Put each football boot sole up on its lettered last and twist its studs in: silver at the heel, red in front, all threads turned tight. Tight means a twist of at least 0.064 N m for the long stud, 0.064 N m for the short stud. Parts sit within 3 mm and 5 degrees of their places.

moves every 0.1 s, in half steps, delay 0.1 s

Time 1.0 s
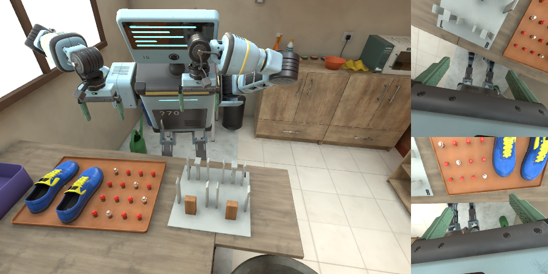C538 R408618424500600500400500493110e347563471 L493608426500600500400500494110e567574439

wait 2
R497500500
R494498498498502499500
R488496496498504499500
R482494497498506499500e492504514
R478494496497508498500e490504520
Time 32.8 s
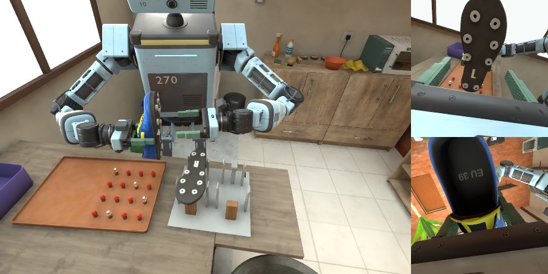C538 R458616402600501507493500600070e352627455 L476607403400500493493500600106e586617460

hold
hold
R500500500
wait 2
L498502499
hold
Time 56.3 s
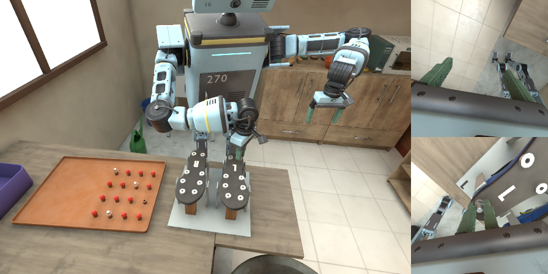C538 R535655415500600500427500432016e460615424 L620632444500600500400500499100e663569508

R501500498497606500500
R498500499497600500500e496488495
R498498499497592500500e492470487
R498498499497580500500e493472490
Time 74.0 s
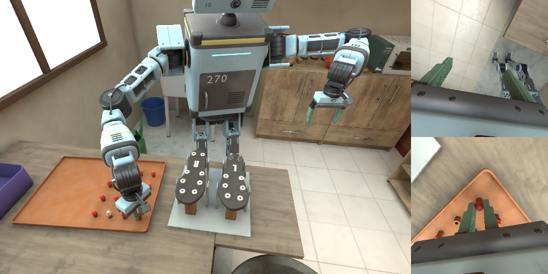C538 R441685366500600500446500416016e415609435 L620632444500600500400500499100e663569508

R501494498
R504468498
R508436499500498500500
R517414500500492500500
R527404500501488498500e491458496
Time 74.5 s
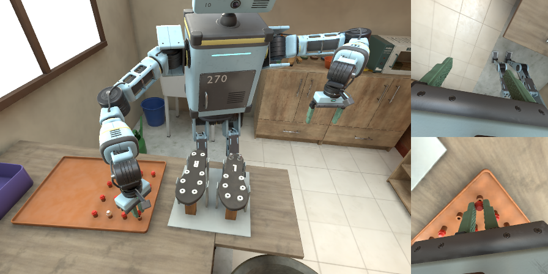C538 R442675366500600500447500415016e412604435 L620632444500600500400500499100e663569508

R534400501501484498500e498456489
R538402499502482501500
R553420499502476501500
R566436499501470498500
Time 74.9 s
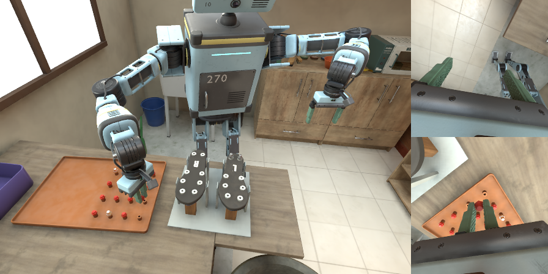C538 R452652366500600500461500408016e414596432 L620632444500600500400500499100e663568508

R573462499501466498500
R574484501500464500500
R577498500500462500500
R577500500500464500500
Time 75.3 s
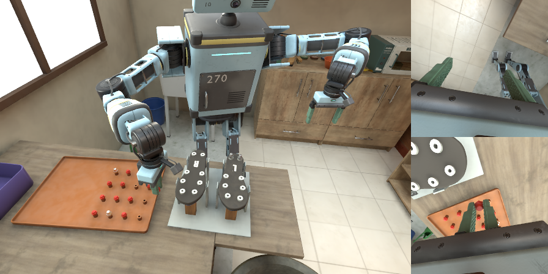C538 R467647366500600500484500401016e422595427 L620632444500600500400500499100e663569508

R579500501500464500500e547496477
R579500501501464498500e548494479
R577500500501464498500
R576500502500464500500
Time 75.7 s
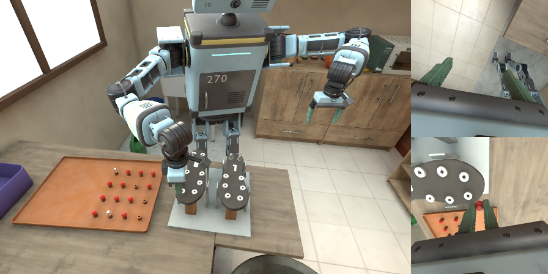C538 R484647367500600501513501401016e433595422 L620632444500600500400500499100e663569508

R577500500498464499500
R577500500498464499500
R576500502500464500500
R576500502500464500500
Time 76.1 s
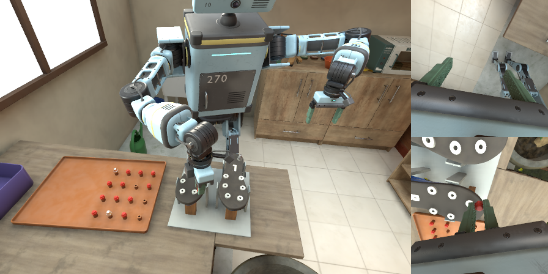C538 R501647367500600500540500408016e447595419 L620632444500600500400500499100e663569508

R577500500500464500500
R577500500500464500500
R579500501501464498500
R576500502501464498500
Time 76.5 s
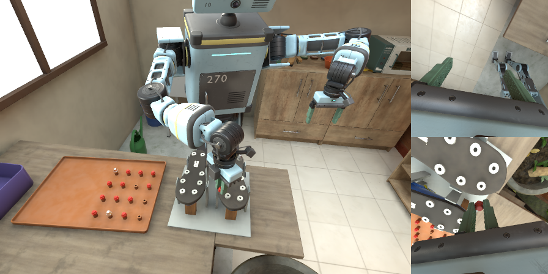C538 R518647367500600500564501423016e463594418 L620632444500600500400500499100e663569508

R562498501498470499500e562486504
R544498501497478500500e544488505
R523498500498488499500
R509504502
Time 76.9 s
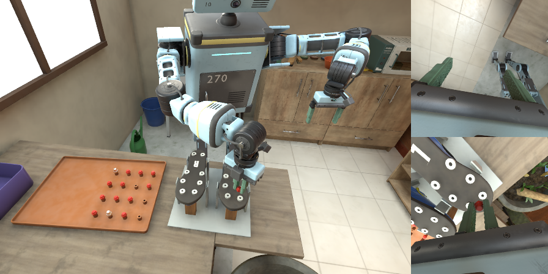C538 R531647368500600500578500438016e473592419 L620632444500600500400500499100e663569508

hold
hold
hold
R500518497502500501500
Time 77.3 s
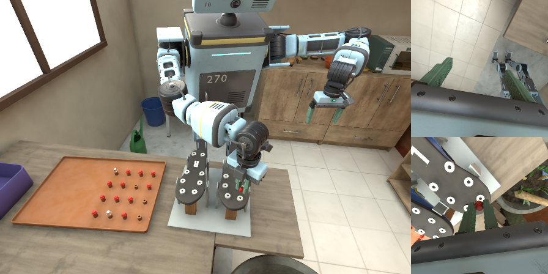C538 R531646367500600500578499438016e473592419 L620632444500600500400500499100e663569508

R498532493
R498532496
R500522497
R498520499
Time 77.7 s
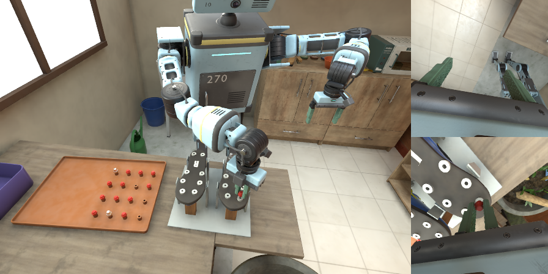C538 R531653366500600500578500438016e476595420 L620632444500600500400500499100e663569508

R500518500500504500500
R500512500500530500500
R500504500499560502500
R500502500499586502500
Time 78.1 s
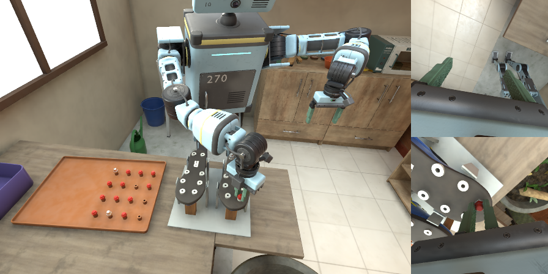C538 R531655366500600500555500417016e476597420 L620632444500600500400500499100e663568508

R500502500499602502500e500500500
R500502500497606500500
R500502500497606500500
R500502500499606502500
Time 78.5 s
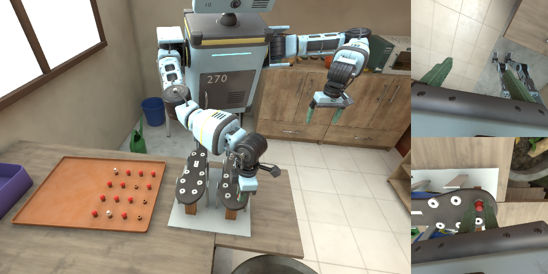C538 R531655366500600500488500401016e476598420 L620632444500600500400500499100e663569508

R500502500499608502500
R500500500497608500500e500500500
R501500498497606500500
R501500498498606499500
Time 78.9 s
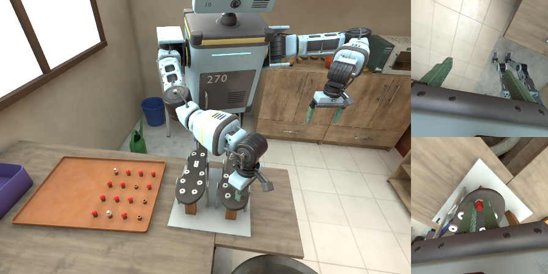C538 R531655366500600500413500450016e477598421 L620632444500600500400500499100e663568508

R502500501499606502500
R502500501499600502500
R502500501499592502500e498500499
R500500500498580499500
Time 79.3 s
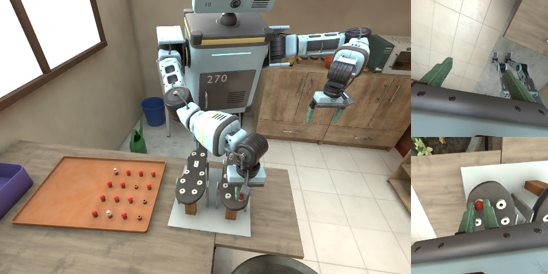C538 R531655366499600500401499514016e477599421 L620632444500600500400500499100e663569508

R500500500500566500500
R500500500500552500500
R500500500500538500500
R500500500500520500500
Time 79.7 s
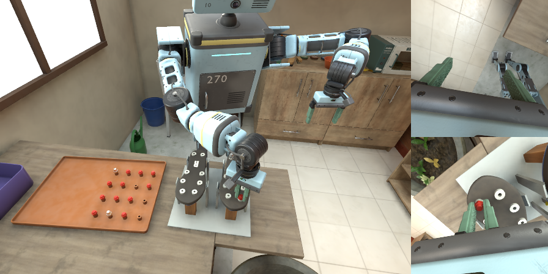C538 R531655366500600501415500553016e477600421 L620632444500600500400500499100e663569508

hold
R500500500500502500500
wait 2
R500500500500500500510
R500500500500500500509
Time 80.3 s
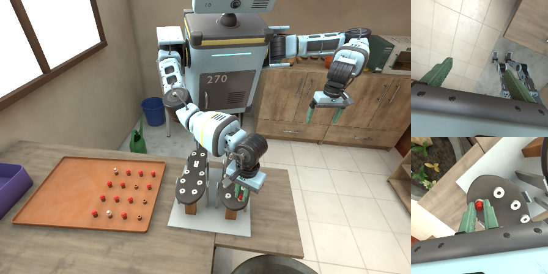C538 R531655366500600500416500554021e477600421 L620632444500600500400500499100e663569508

hold
hold
R500496500
R490474500500498500500
